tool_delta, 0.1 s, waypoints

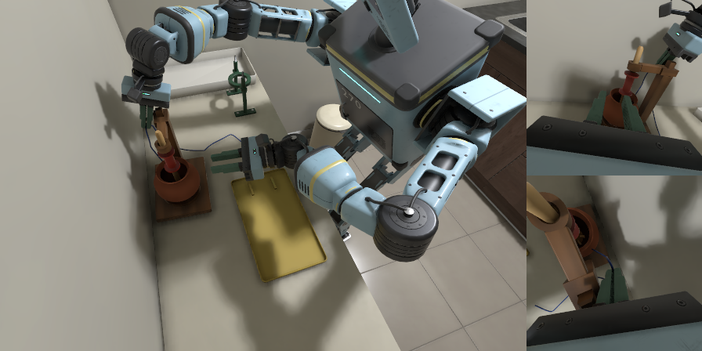R -313 530 547, -29 94 -18, -94 -31 -14, 2. L -109 553 426, -98 15 -10, -10 1 100, 29. Base. Camera 765, 2 82 58, 100 -3 0

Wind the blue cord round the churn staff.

R526494506498503493498 L496563527508507499501 B500500500
